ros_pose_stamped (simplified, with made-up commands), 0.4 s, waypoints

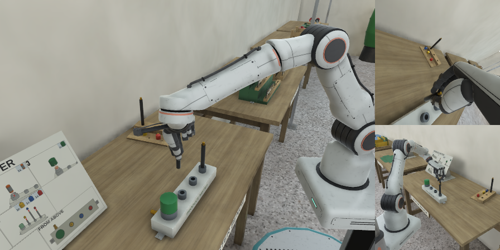R 650 15 163, -15 -13 -98, 22 -97 10, 5, tips 21 53 176, 34 78 177, 9 81 177, -15 60 80, -31 59 72. Base. Camera 585 794 697, 3 -88 -48, -100 -4 1
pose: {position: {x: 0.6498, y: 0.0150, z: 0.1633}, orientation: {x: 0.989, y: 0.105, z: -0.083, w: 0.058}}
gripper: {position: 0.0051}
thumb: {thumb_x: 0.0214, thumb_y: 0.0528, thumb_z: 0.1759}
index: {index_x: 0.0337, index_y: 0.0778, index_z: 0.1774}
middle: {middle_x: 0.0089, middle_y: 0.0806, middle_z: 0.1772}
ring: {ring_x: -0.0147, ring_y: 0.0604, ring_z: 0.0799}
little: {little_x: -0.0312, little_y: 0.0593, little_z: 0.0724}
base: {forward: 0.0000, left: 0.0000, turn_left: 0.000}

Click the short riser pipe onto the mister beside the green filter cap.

pose: {position: {x: 0.6333, y: 0.0970, z: 0.1639}, orientation: {x: 0.990, y: 0.108, z: -0.079, w: 0.052}}
gripper: {position: 0.0000}
thumb: {thumb_x: 0.0225, thumb_y: 0.0652, thumb_z: 0.1721}
index: {index_x: 0.0322, index_y: 0.0717, index_z: 0.1751}
middle: {middle_x: 0.0086, middle_y: 0.0749, middle_z: 0.1747}
ring: {ring_x: -0.0150, ring_y: 0.0609, ring_z: 0.0797}
little: {little_x: -0.0306, little_y: 0.0592, little_z: 0.0723}
base: {forward: 0.0000, left: 0.0004, turn_left: 0.000}
